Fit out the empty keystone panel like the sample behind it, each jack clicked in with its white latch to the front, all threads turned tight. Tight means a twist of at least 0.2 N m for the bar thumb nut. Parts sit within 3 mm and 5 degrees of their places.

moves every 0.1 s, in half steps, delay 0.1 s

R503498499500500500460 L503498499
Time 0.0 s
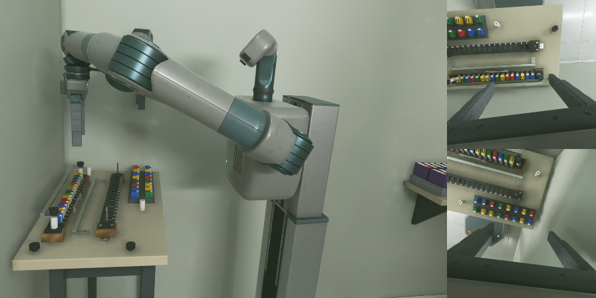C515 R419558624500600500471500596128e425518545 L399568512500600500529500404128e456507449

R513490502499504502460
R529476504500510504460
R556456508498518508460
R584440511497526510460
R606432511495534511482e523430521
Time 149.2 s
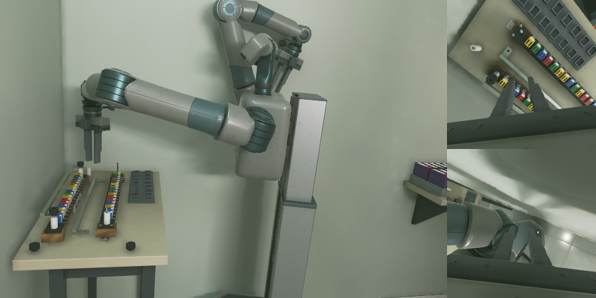C515 R558534663468594508587526543030e500455639 L383608587501600500588499452031e426528512

L443498626501526503500
L444500624499526502500
L446500620499526502500
L450512607499522502500
L463540582501518503500
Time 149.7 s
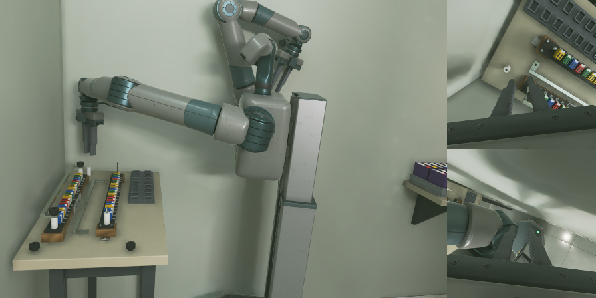C515 R558534663468594508587526543030e500455639 L371608613501600499578499437031e425535544

L476566551
L488584523
L495578506501502503500
L498552499
hold
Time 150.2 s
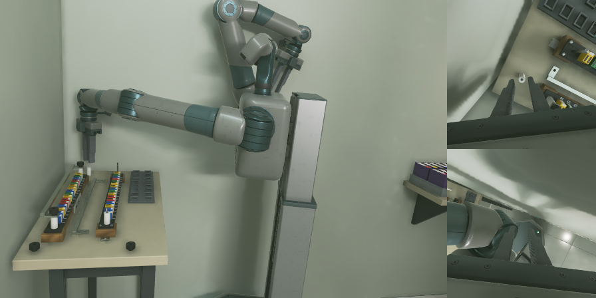C515 R558534664468594508587526543030e500455639 L367621622500600500573499432031e427547562

hold
L504500497
hold
hold
hold
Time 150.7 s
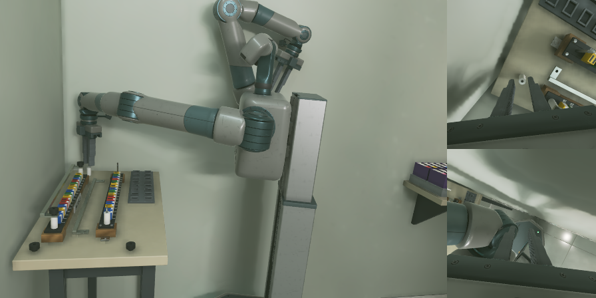C515 R558534664468594508587526543030e500455639 L367624622500600500573500432031e427549562

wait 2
L503496495
hold
L503498495
hold
L504498497
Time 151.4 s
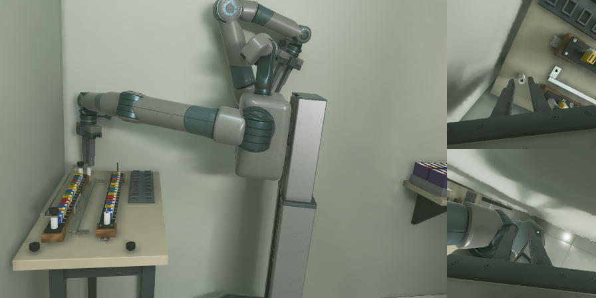C515 R558534664468594508587526543030e500455639 L367624621500600500573500432031e427548561

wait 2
L504512497
L504532497
L504540497
L504536497
L503520499
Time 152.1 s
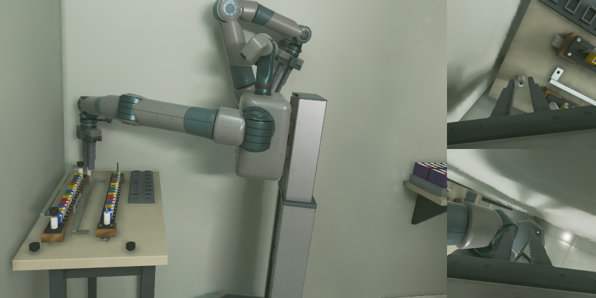C515 R558534664468594508587526543030e500455639 L367628621500600500573500432031e427551561

hold
hold
L504498497500500500468
hold
hold
